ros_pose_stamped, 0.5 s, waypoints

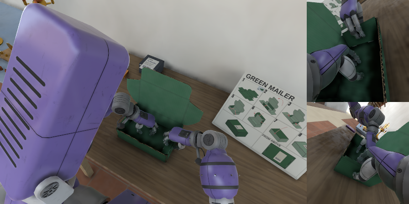R 471 -153 52, 4 17 -98, 8 98 17, 21, tips 16 30 123, 23 65 124, 6 66 124, -10 41 59. L 488 -15 17, 1 0 -100, -50 87 0, 34, tips 15 -22 124, 24 -70 125, 6 -71 125, -10 -40 65. Base. Camera 88 -219 788, 58 26 -77, 48 -88 6
right_pose: {position: {x: 0.4714, y: -0.1528, z: 0.0520}, orientation: {x: 0.042, y: 0.995, z: 0.087, w: 0.018}}
right_gripper: {position: 0.0210}
right_thumb: {thumb_x: 0.0159, thumb_y: 0.0296, thumb_z: 0.1231}
right_index: {index_x: 0.0235, index_y: 0.0653, index_z: 0.1245}
right_middle: {middle_x: 0.0063, middle_y: 0.0659, middle_z: 0.1238}
right_ring: {ring_x: -0.0102, ring_y: 0.0415, ring_z: 0.0585}
left_pose: {position: {x: 0.4881, y: -0.0154, z: 0.0171}, orientation: {x: -0.257, y: 0.966, z: 0.000, w: 0.003}}
left_gripper: {position: 0.0339}
left_thumb: {thumb_x: 0.0154, thumb_y: -0.0216, thumb_z: 0.1239}
left_index: {index_x: 0.0237, index_y: -0.0699, index_z: 0.1249}
left_middle: {middle_x: 0.0064, middle_y: -0.0711, middle_z: 0.1250}
left_ring: {ring_x: -0.0103, ring_y: -0.0404, ring_z: 0.0645}
base: {forward: 0.0000, left: 0.0000, turn_left: 0.000}

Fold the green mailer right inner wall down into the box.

right_pose: {position: {x: 0.4712, y: -0.1537, z: 0.0398}, orientation: {x: 0.044, y: 0.998, z: -0.054, w: 0.000}}
right_gripper: {position: 0.0004}
right_thumb: {thumb_x: 0.0163, thumb_y: 0.0429, thumb_z: 0.1197}
right_index: {index_x: 0.0225, index_y: 0.0593, index_z: 0.1235}
right_middle: {middle_x: 0.0063, middle_y: 0.0601, middle_z: 0.1227}
right_ring: {ring_x: -0.0102, ring_y: 0.0412, ring_z: 0.0618}
left_pose: {position: {x: 0.4876, y: -0.0144, z: 0.0057}, orientation: {x: -0.256, y: 0.967, z: 0.001, w: 0.000}}
left_gripper: {position: 0.0337}
left_thumb: {thumb_x: 0.0155, thumb_y: -0.0226, thumb_z: 0.1242}
left_index: {index_x: 0.0240, index_y: -0.0720, index_z: 0.1254}
left_middle: {middle_x: 0.0064, middle_y: -0.0716, middle_z: 0.1254}
left_ring: {ring_x: -0.0103, ring_y: -0.0404, ring_z: 0.0646}
base: {forward: 0.0001, left: -0.0001, turn_left: 0.000}
